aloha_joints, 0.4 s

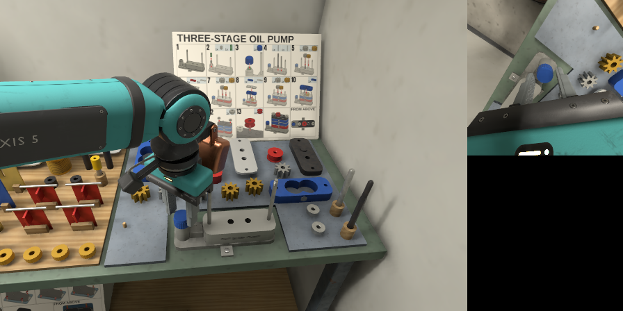R joints 2 -10 114 0 76 -15, 546 -15 69, 0 0 -100, -23 97 0, 40. Camera 337 -333 512, 57 53 -63, 71 -70 5
[0.031, -0.175, 1.995, 0.001, 1.322, -0.267, 0.36]

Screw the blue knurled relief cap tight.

[0.033, -0.175, 1.996, 0.003, 1.322, -0.206, 0.36]
